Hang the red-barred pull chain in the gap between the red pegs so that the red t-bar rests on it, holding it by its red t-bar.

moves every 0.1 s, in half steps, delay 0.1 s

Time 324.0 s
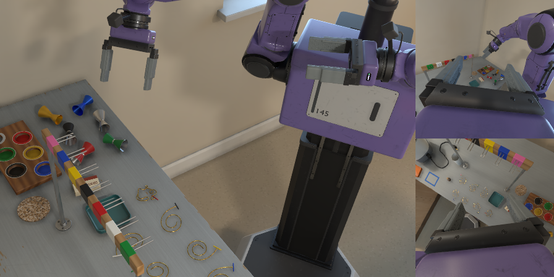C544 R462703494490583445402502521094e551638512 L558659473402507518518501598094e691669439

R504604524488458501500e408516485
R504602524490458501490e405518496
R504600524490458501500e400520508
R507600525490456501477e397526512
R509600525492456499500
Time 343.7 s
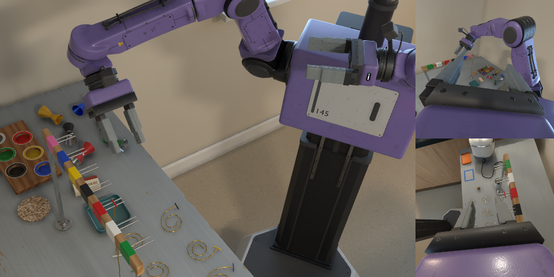C544 R470702444542571443419500441046e523644508 L558659473402507518518501598094e691669439

hold
hold
hold
hold
hold
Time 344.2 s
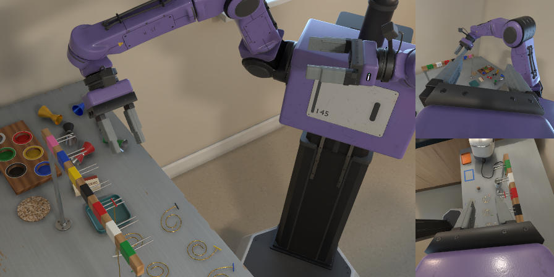C544 R470702444542571443419500441046e523644508 L558659473402507518518501598094e691669439

done
